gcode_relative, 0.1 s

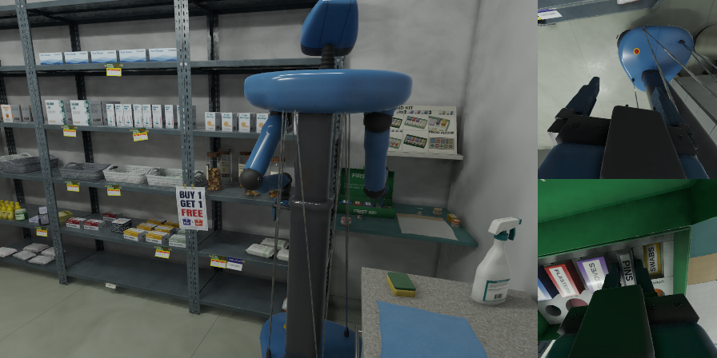R 578 -230 39, 17 1 -99, 12 -99 1, 29. L 130 210 17, 0 0 -100, -17 -98 0, 94. Base. Camera -1279 -303 594, 90 38 -23, 40 -92 2

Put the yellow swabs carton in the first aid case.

T1 G91 G1 X-0.1 Y0.0 Z5.7
